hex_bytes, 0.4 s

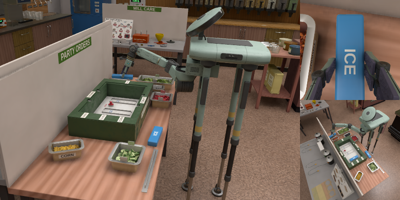R -192 755 2249, -36 93 0, 0 0 100, 52. Base. Camera 829, 2 40 92, 100 -5 0

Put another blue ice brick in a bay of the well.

8EC53A4B97D87FB854A44800800800
